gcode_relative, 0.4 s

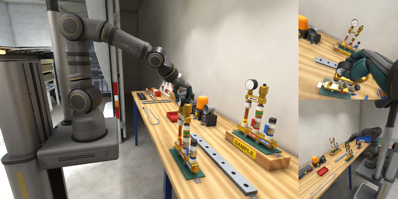R 458 -42 270, 8 25 -96, 96 -29 0, 16, tips 11 25 104, 21 52 105, 4 56 106. Base. Camera 188 -637 447, 20 94 -27, 98 -21 -1

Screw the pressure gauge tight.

G91 G1 X0.3 Y-0.4 Z-0.2 A-0.1 B0.4 C11.3 S18.3
M100 (thumb) -10.8 -29.2 12.2
M100 (index) 3.3 14.8 5.9
M100 (middle) 0.5 18.8 8.0
